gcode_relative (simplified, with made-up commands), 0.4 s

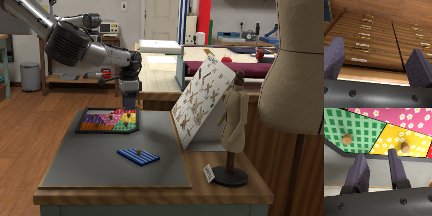R 449 -221 86, 1 0 -100, -27 96 0, 31. L 244 378 180, 0 0 -100, 0 100 0, 94. Base. Camera 474 -1484 482, 8 95 -30, 100 -7 4

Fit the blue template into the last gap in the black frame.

T1 G91 G1 X11.7 Y-83.6 Z-0.2 A0.0 B0.1 C28.8 S31.2
